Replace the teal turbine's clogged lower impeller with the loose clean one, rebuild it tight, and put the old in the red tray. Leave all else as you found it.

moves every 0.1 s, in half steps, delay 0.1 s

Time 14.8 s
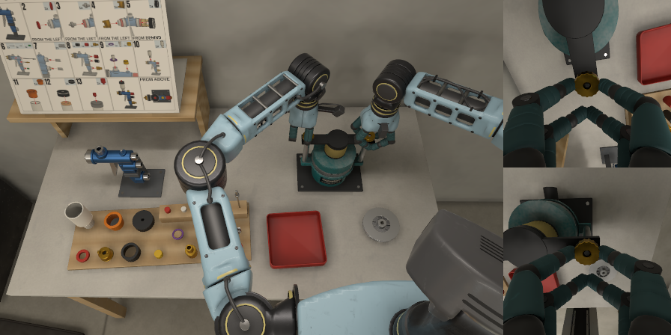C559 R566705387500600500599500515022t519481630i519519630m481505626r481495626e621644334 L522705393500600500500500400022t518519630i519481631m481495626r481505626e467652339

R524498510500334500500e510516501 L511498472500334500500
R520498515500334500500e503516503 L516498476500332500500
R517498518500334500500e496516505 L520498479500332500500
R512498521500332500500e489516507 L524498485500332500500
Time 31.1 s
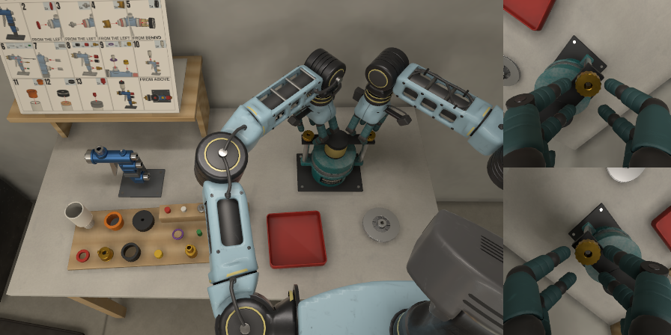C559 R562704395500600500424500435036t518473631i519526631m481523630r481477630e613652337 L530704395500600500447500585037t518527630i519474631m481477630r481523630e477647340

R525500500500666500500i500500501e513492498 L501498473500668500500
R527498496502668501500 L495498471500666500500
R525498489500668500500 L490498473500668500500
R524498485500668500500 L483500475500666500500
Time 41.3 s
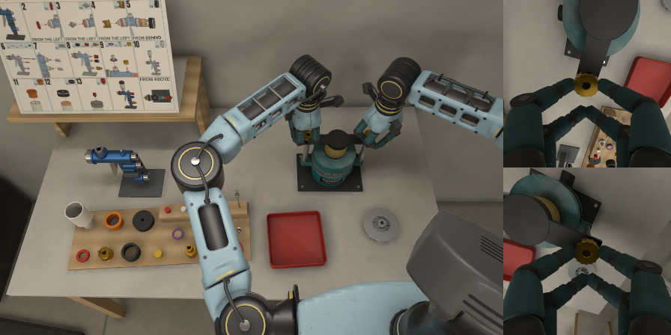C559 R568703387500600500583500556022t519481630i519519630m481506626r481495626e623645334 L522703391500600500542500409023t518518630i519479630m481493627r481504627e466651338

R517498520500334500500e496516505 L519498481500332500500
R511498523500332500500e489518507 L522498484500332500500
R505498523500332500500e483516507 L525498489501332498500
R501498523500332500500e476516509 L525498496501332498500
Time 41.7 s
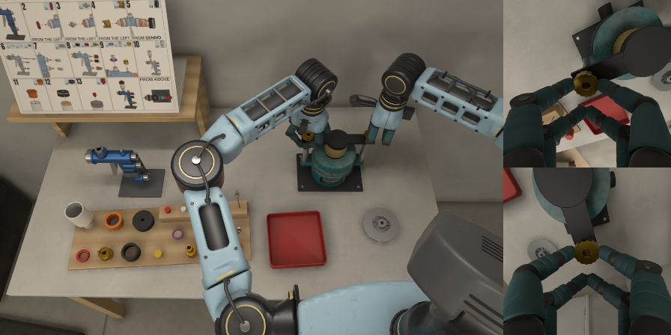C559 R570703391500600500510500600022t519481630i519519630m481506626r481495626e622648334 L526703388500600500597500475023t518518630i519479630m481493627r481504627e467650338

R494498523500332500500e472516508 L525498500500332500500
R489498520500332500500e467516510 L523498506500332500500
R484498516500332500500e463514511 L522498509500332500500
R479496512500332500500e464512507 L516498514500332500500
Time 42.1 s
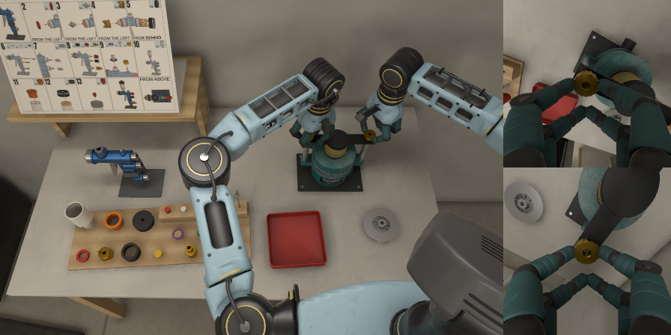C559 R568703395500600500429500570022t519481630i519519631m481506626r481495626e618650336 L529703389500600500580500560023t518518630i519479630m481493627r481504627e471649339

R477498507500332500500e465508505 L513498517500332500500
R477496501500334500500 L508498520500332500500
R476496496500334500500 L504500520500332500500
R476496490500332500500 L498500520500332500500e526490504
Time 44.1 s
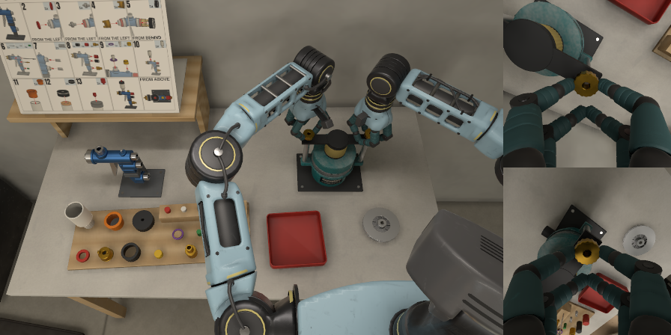C559 R561702389500600500557500418022t519481630i519519631m481506626r481495626e618653336 L524702397500600500410500456023t518518630i519479630m481493627r481504627e474643339

R525456489500526500500e517476493 L487444500
R551454479500554500500e547478486 L470440501
R590486464500590500500e590492475 L444478505
R621530453500620500500e622510462 L420532507500498500500
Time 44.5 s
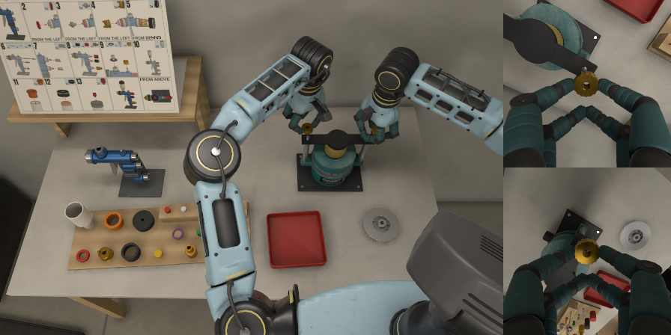C559 R567696386500600500538500407022t519481630i519519631m481506626r481495626e624649334 L521695398500600500410500456023t518518630i519479630m481493627r481504627e473640337

R640586445500638500500e639532449 L399596511
R641630443499640502500 L386638513500496500500
R617658452498620499500 L384662512
R587670461498590499500 L389670510
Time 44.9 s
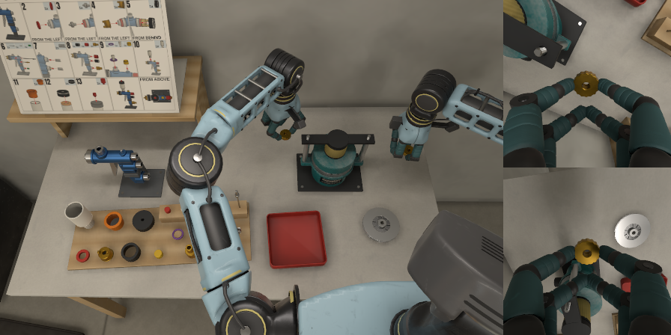C559 R586709379500600501476501403022t519481630i519519631m481506626r481495626e640652328 L507709400500600500411500455023t518518630i519479630m481493627r481504627e465645337

R551670475498554499500e529564482 L409670508
R524664485 L429666504500498500500
R509644492 L455646502
R504620495500504500500 L477624499
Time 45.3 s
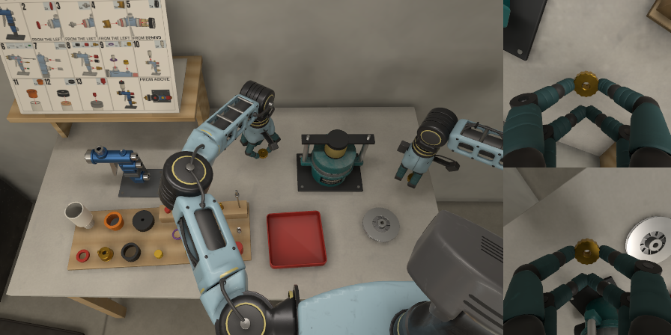C559 R594738376500600500447500415022t519481630i519519631m481506626r481495626e648665324 L493738402501600499411500453023t518518630i519479630m481493627r481504627e459660336

R501588496 L492588497
R499560496 L499560496
R499536496 L501536496502500501500
R499520497t500513495i500477490m500489494r500511494 L501520498t500486495i499522491m500513493r500488493
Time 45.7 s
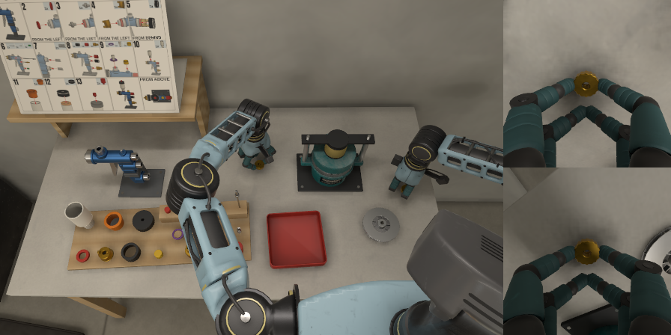C559 R594750375500600500446500416022t519481630i519519631m481506626r481495626e646670324 L492750402500600500412500453023t518518630i519479630m481493627r481504627e462666337

Rt500505498i500492497m500496498r500504498 Lt500495499i500508498m500504498r500496498
Rt500499500i500501500m500501500r500499500 Lt500501500i500499500m500499500r500501500
Rt500497500i500503500m500503500r500497500 Lt500503500i500497500m500497500r500503500
Rt500495500i500505500m500505500r500495500 Lt500505500i500495500m500495500r500505500
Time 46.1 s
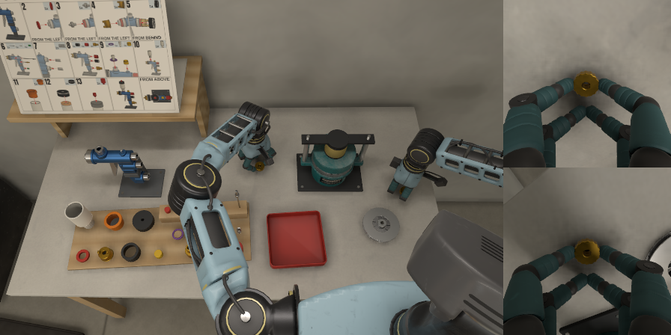C559 R594751375500600500446500416027t519479630i519522631m481508627r481493627e646671324 L492751402500600500412500453027t518520631i519477631m481491628r481506627e462667337

Rt500490501i500509500m500515503r500484503 Lt500510500i500490500m500485502r500517502
Rt500493500i500506500m500517503r500483503 Lt500508500i500492500m500484503r500518503
Rt500497500i500503500m500515503r500485503 Lt500504500i500498500m500486503r500516503
Rt500501500m500509502r500491502 Lm500491502r500510502
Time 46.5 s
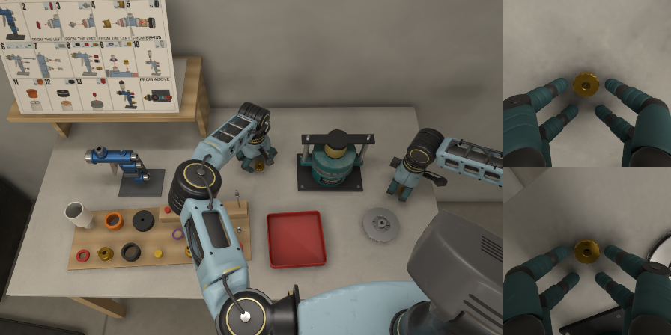C559 R594751376500600500446500416041t519471631i519528631m481520629r481480629e646671324 L492751402500600500412500453043t518529631i519470631m481479630r481520629e462667337

Rm500505501r500495501
Rm500503501r500497501
hold
R501494498 L499494497r500501500
R501480498r500499500 L499478496
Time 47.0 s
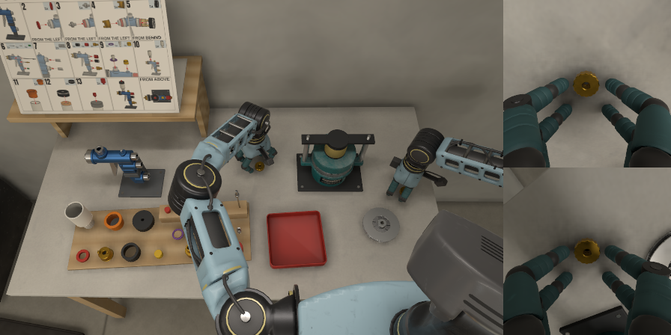C559 R594751376500600500446500416040t519472631i519528631m481527631r481473631e646671324 L492751402500600500412500453041t518529631i519471631m481473631r481527631e462667337

R501458498500504500500t500494500i500506500m500507500r500493500 L499456496t500506500i500494500m500493500r500507500
R503418499500522500500t500482500i500518500m500518500r500482500e512464496 L501416496500502500500t500509500i500492500m500490500r500510500
R504380499500546500500t500471500i500529500m500529500r500471500e515450494 L508378496500508500500
R509350503500582500500t500470501i500533500m500533500r500467500 L525346494500534500500
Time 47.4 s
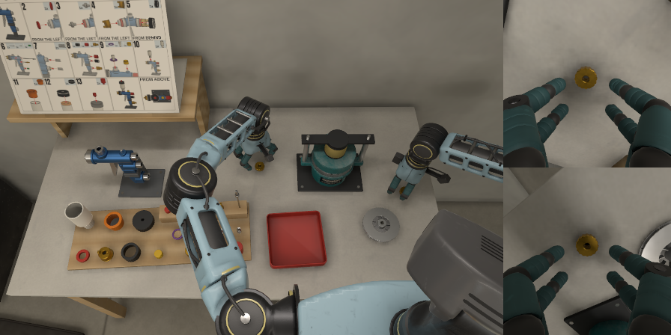C559 R594741376500600500439500421070t519456631i519542632m481542632r481458632e647667323 L492741402500600500411500454054t518536631i519465631m481465631r481535631e459662336

R515334505500612500500t500479500 L550328489500566500500
R522328509500636500500t500489499e512436489 L585322484500602500500m500499500r500501500
R528332511500646500500e508432488 L614320479499628502500
R532356513500652500500e503440492 L637332474499644502500e573432516
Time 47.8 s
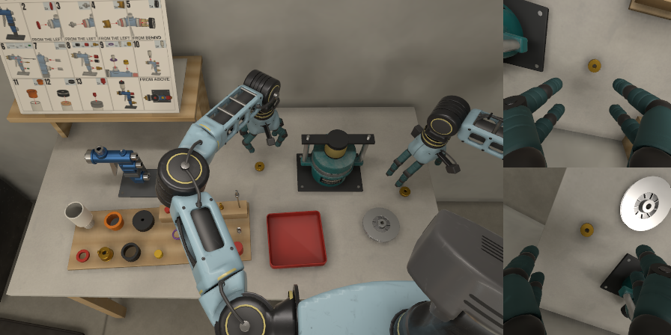C559 R596719377500600501407500463112t519435631i519565631m481565631r481435631e650660322 L499718401500600501401501487057t518537631i519464631m481463631r481537631e459653335

R532386513500652500500e500454494 L649350471499652502500e589438517
R528428509500652500500e499470496 L653388470497656501500e601456519
R522460509500646500500e499482497 L653430470498656499500e604480522
R516484508500622500500e498490499 L649474471498654499500
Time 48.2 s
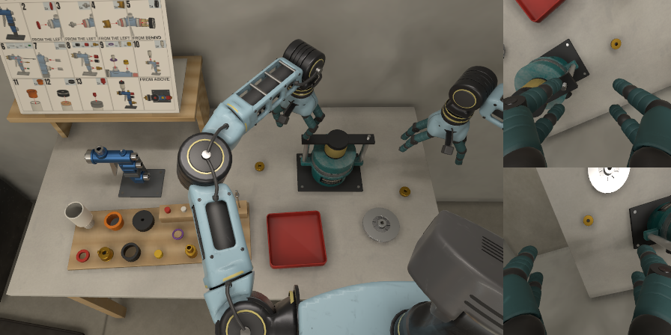C559 R602702379500600500413500550112t519434631i519566631m481566631r481434631e651651320 L525695396500600500428500570057t518537631i519464631m481463631r481537631e474642338

R511494506500594500500 L637504474500648500500
R506498502500558500500 L608524479500626500500
L577530483501598498500
L544526487501560498500
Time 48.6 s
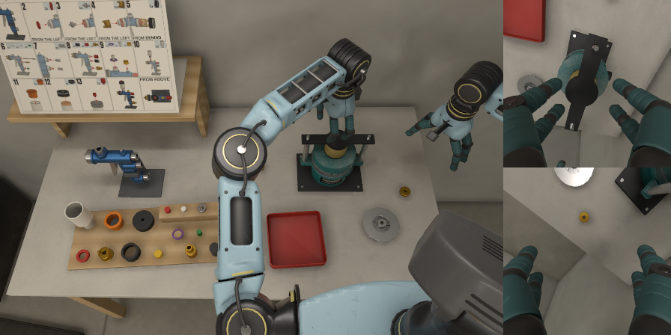C559 R603701380500600500439500580112t519434631i519566631m481566631r481434631e651650320 L542696393499600500485500599057t518537631i519464631m481463631r481537631e485644340

R497498497500504500500 L521514492501532498500
hold
hold
L499500497
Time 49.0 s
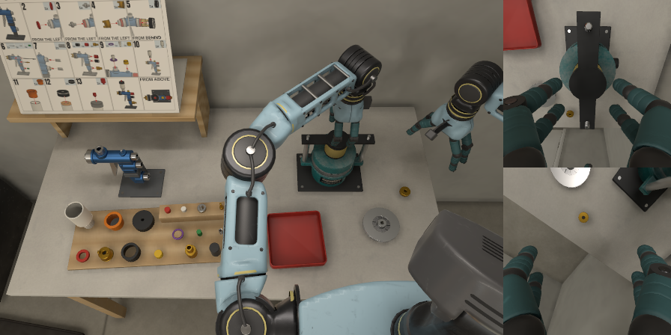C559 R603701380500600500442500582112t519434631i519566631m481566631r481434631e651650320 L546699392500600500505500600057t518537631i519464631m481463631r481537631e489646341

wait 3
L496500499
R497498497 L494500498
hold
hold
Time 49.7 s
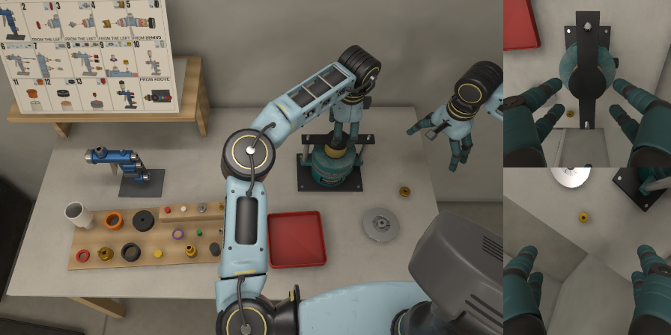C559 R603701380500600500442500582112t519434631i519566631m481566631r481434631e651650320 L546699392500600500505500600057t518537631i519464631m481463631r481537631e489646341

hold
hold
L499508497
L497520497
L497536497
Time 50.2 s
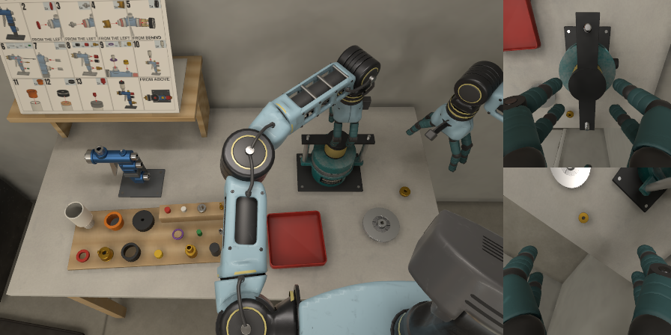C559 R603701380500600500442500581112t519434631i519566631m481566631r481434631e651650320 L546700392500600500505500600057t518537631i519464631m481463631r481537631e489646341

L497544497
L499542497
L499532497
L499518497
